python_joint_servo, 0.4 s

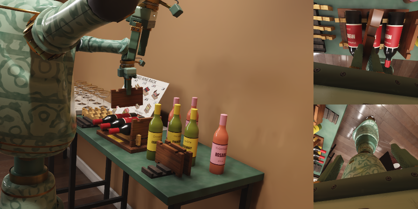R joints 138 71 -98 130 -94 127 -132, 277 -269 451, -9 13 -99, -48 -88 -7, 110. L joints 75 70 -73 116 112 -107 87, 424 345 234, 9 3 -100, 12 -99 -1, 14. Torso joints 378. Base. Camera 32 -1117 495, 34 92 -20, 94 -33 9
right.servo_j([2.413, 1.236, -1.705, 2.270, -1.642, 2.215, -2.303])
right.gripper.move(0.110)
left.servo_j([1.311, 1.215, -1.280, 2.027, 1.957, -1.871, 1.510])
left.gripper.move(0.014)
torso.move(0.378)
base.move(0.000, 0.000, 0.000)

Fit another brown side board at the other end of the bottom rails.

right.servo_j([2.412, 1.236, -1.706, 2.270, -1.644, 2.216, -2.304])
left.servo_j([1.174, 1.340, -1.291, 1.887, 1.902, -1.699, 1.369])
left.gripper.move(0.000)
